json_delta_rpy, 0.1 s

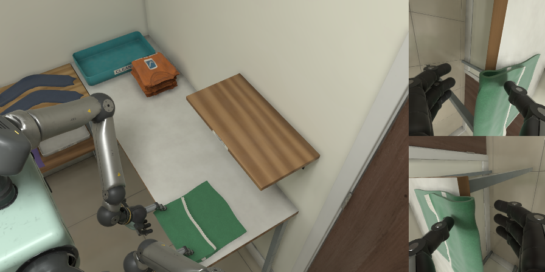R 407 -94 760, 65 -1 -76, -76 1 -65, 61, tips 0 -45 145, 23 35 146, 0 34 146, -23 38 146. L 406 106 757, 65 0 -76, 76 -1 65, 76, tips 0 52 145, 23 -47 147, 0 -41 147, -23 -48 147. Base. Camera 179 -581 2130, 34 52 -78, 84 -54 1

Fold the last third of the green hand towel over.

{"right": {"position": {"x": 1.1, "y": 0.5, "z": 0.8}, "grip": 0.41, "thumb": {"thumb_x": 0.0, "thumb_y": 1.2, "thumb_z": 0.0}, "index": {"index_x": 0.0, "index_y": -1.4, "index_z": 0.0}, "middle": {"middle_x": 0.0, "middle_y": -1.4, "middle_z": 0.0}, "ring": {"ring_x": 0.0, "ring_y": -1.4, "ring_z": 0.0}}, "left": {"position": {"x": 0.9, "y": 0.5, "z": 1.4}, "grip": 0.53, "thumb": {"thumb_x": 0.0, "thumb_y": -1.0, "thumb_z": 0.0}, "index": {"index_x": 0.0, "index_y": 2.1, "index_z": 0.0}, "middle": {"middle_x": 0.0, "middle_y": 1.4, "middle_z": 0.0}, "ring": {"ring_x": 0.0, "ring_y": 1.1, "ring_z": 0.0}}}
